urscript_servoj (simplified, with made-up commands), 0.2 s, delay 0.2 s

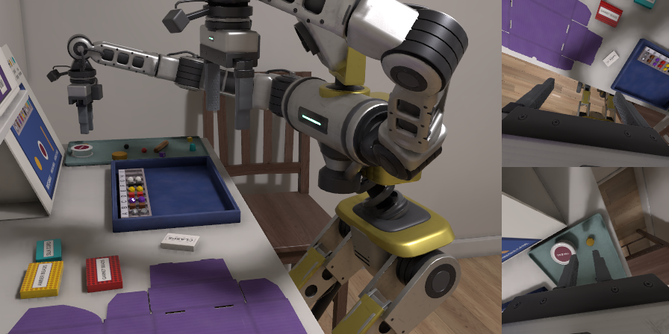R joints 96 59 -80 54 -96 105 -161, 491 -515 64, -1 1 -100, -42 -91 -1, 28. L joints 145 41 -108 91 -49 108 -130, 378 205 263, 0 0 -100, 0 -100 0, 110. Torso joints 226. Base. Camera 674 960 456, -39 -86 -33, -92 40 2
right: servoj([1.6806, 1.0356, -1.3876, 0.9420, -1.6820, 1.8355, -2.8110])
right: rq_move(191)
left: servoj([2.5226, 0.7099, -1.8935, 1.5837, -0.8579, 1.8866, -2.2696])
left: rq_move(0)
set_torso([0.226])
set_base([0.000, 0.000, 0.0000])

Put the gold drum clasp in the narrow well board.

right: servoj([1.6576, 1.0228, -1.3954, 0.8733, -1.7003, 1.7906, -2.8518])
